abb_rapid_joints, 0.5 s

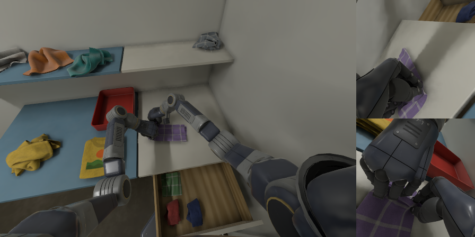R joints -1 48 -37 43 58 -61 -57, 591 33 782, 1 3 -100, 31 95 3, 0, tips 13 40 123, 21 48 125, 2 48 125, -12 47 122, -28 49 109. L joints -10 33 12 62 34 -97 -108, 508 60 781, 14 -9 -99, 31 95 -5, 0, tips 14 -40 125, 22 -49 125, 4 -48 125, -13 -47 122, -28 -49 109. Torso joints 586. Base. Head -10 52. Camera 113 -17 1440, 60 -10 -79, -17 -98 0
T_ROB_R: MoveAbsJ [-1.1,48.5,-36.8,42.8,58.0,-60.6,-56.8], vmax, fine, tool0;
T_ROB_R: g_MoveTo 0.0;
T_ROB_R: Set_thumb [12.8,40.1,123.4];
T_ROB_R: Set_index [21.5,48.3,125.0];
T_ROB_R: Set_middle [1.9,48.2,125.3];
T_ROB_R: Set_ring [-12.4,47.3,121.8];
T_ROB_R: Set_little [-27.8,49.3,109.4];
T_ROB_L: MoveAbsJ [-9.9,32.9,12.0,61.6,34.3,-97.3,-107.7], vmax, fine, tool0;
T_ROB_L: g_MoveTo 0.0;
T_ROB_L: Set_thumb [13.8,-39.8,125.3];
T_ROB_L: Set_index [21.9,-49.2,125.3];
T_ROB_L: Set_middle [4.0,-48.3,125.5];
T_ROB_L: Set_ring [-12.9,-47.4,121.7];
T_ROB_L: Set_little [-27.6,-48.5,109.4];
Set_torso [585.7];
Set_base [0.0,0.0,0.0];
Set_head [-10.0,51.9];

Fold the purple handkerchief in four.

T_ROB_R: MoveAbsJ [-1.7,48.9,-36.7,42.2,58.0,-60.3,-56.5], vmax, fine, tool0;
T_ROB_R: Set_thumb [15.8,37.2,122.5];
T_ROB_R: Set_index [21.5,59.4,125.0];
T_ROB_R: Set_middle [2.9,62.2,125.3];
T_ROB_R: Set_ring [-14.4,64.3,123.8];
T_ROB_R: Set_little [-29.8,66.3,111.4];
T_ROB_L: Set_thumb [21.0,-83.9,99.5];
T_ROB_L: Set_index [17.5,-24.6,112.3];
T_ROB_L: Set_middle [5.2,-36.0,118.5];
T_ROB_L: Set_ring [-12.9,-47.5,121.7];
T_ROB_L: Set_little [-27.8,-49.0,109.4];
